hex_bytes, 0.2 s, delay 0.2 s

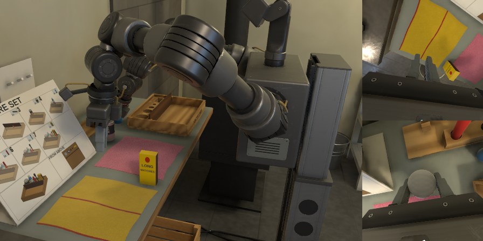R -270 571 1238, -48 87 13, 27 0 96, 53. L -187 415 782, -8 100 0, 4 1 100, 14. Base. Camera 638, 1 40 92, 100 -3 0

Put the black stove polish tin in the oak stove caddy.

7EC99A6B18008008009A7800800800800800800DE4800800800
